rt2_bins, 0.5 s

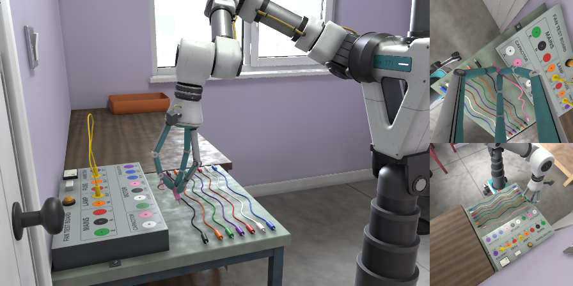R 599 -68 134, 18 -1 -98, 43 -90 9, 9, tips 0 -20 199, 6 0 196, -7 -1 196. Base. Camera 767 720 474, -31 -91 -29, -95 32 -1

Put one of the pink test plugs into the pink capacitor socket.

0 153 115 143 64 108 155 237 128 128 128 128 128 128 128 128 128 128 128 128
